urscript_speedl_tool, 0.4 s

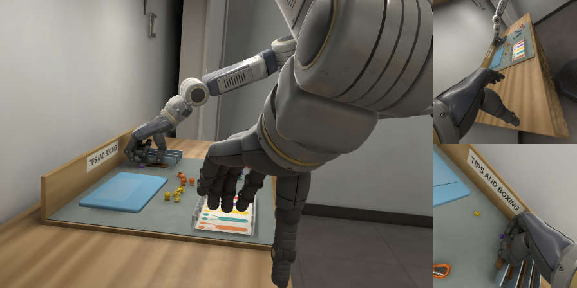R -171 295 1065, -5 100 -1, -99 -5 -15, 7, tips 17 31 106, 18 63 107, 6 43 74, -10 40 66, -22 39 60. L 53 168 384, -6 98 19, 30 20 -93, 96, tips 15 12 123, 21 -106 124, 4 -106 125, -13 -107 122, -28 -104 102. Base. Camera 313, 2 21 98, 100 -8 0

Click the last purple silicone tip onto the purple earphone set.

speedl(in_tool([0.011, 0.015, 0.016, 0.00, 0.00, -0.02]), a=5) # right
rq_move(238) # right
set_thumb([0.000, 0.000, 0.000]) # right
set_index([0.000, 0.000, 0.000]) # right
set_middle([0.000, 0.000, 0.000]) # right
set_ring([0.000, 0.000, 0.000]) # right
set_little([0.000, 0.000, 0.000]) # right
speedl(in_tool([0.000, 0.000, 0.000, 0.00, 0.00, 0.00]), a=5) # left
rq_move(0) # left
set_thumb([0.000, 0.000, 0.000]) # left
set_index([0.000, 0.000, 0.000]) # left
set_middle([0.000, 0.000, 0.000]) # left
set_ring([0.000, 0.000, 0.000]) # left
set_little([0.000, 0.000, 0.000]) # left
set_base([0.000, 0.000, 0.000])
